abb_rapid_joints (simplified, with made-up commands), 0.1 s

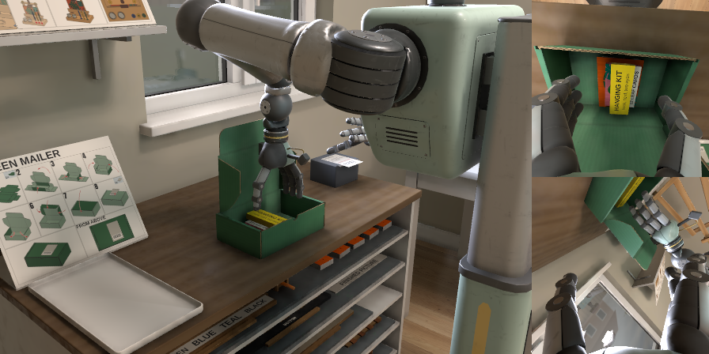R joints 45 93 -94 114 21 37 6, 447 -296 973, 53 83 -18, -63 53 57, 126, tips 0 -75 145, 23 96 135, 0 74 147, -23 102 129. L joints 102 4 -116 100 -64 7 92, 451 -23 890, 0 1 -100, 5 100 1, 114, tips 0 66 145, 23 -65 147, 0 -65 147, -23 -65 147. Torso joints 749. Base. Camera -335 924 1382, 62 -71 -34, -76 -65 -1
T_ROB_R: MoveAbsJ [44.6,93.5,-93.6,114.5,20.6,36.9,6.3], v10, fine, tool0;
T_ROB_R: g_MoveTo 126.1;
T_ROB_R: Set_thumb [0.0,-75.4,145.0];
T_ROB_R: Set_index [23.0,95.6,135.1];
T_ROB_R: Set_middle [0.0,73.9,146.8];
T_ROB_R: Set_ring [-23.0,102.3,129.4];
T_ROB_L: MoveAbsJ [102.0,4.1,-116.0,100.3,-63.6,7.2,92.2], v10, fine, tool0;
T_ROB_L: g_MoveTo 113.8;
T_ROB_L: Set_thumb [0.0,66.4,145.1];
T_ROB_L: Set_index [23.0,-65.1,146.8];
T_ROB_L: Set_middle [0.0,-65.1,147.0];
T_ROB_L: Set_ring [-23.0,-65.2,147.2];
Set_torso [748.5];
Set_base [0.0,0.0,0.0];

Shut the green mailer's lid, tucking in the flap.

T_ROB_R: MoveAbsJ [44.6,93.5,-93.5,114.5,20.5,36.9,6.3], v10, fine, tool0;
T_ROB_R: Set_thumb [0.0,-74.9,144.9];
T_ROB_R: Set_index [23.0,100.2,131.1];
T_ROB_R: Set_middle [0.0,73.1,146.9];
T_ROB_R: Set_ring [-23.0,102.9,129.5];
T_ROB_L: MoveAbsJ [102.5,4.2,-115.5,100.6,-64.2,7.9,92.3], v80, fine, tool0;
T_ROB_L: g_MoveTo 114.1;
T_ROB_L: Set_thumb [0.0,66.8,144.9];
T_ROB_L: Set_index [23.0,-65.4,146.7];
T_ROB_L: Set_middle [0.0,-65.3,146.9];
T_ROB_L: Set_ring [-23.0,-65.7,147.2];
Set_base [-0.1,-0.1,0.0];
